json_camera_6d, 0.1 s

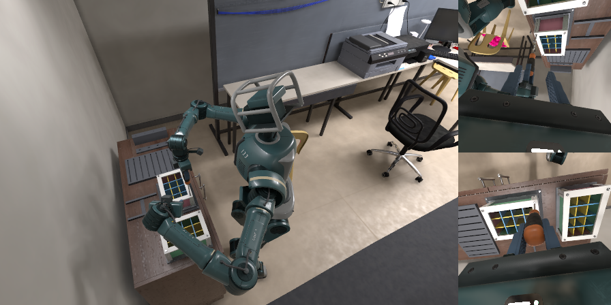R -205 103 1148, 2 69 72, 46 63 -62, 29. L -214 194 944, 4 -2 100, -100 -3 4, 46. Base. Camera 1975, -1 -69 -72
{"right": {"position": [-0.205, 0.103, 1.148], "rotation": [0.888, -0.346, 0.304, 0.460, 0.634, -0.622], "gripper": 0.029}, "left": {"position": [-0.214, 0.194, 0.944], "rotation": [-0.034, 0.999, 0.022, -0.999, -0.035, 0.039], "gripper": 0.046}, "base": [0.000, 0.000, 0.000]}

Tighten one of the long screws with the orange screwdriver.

{"right": {"position": [-0.205, 0.104, 1.150], "rotation": [0.946, -0.248, 0.209, 0.324, 0.676, -0.662], "gripper": 0.000}, "left": {"position": [-0.214, 0.194, 0.944], "rotation": [-0.034, 0.999, 0.022, -0.999, -0.035, 0.039], "gripper": 0.046}, "base": [0.000, 0.000, 0.000]}
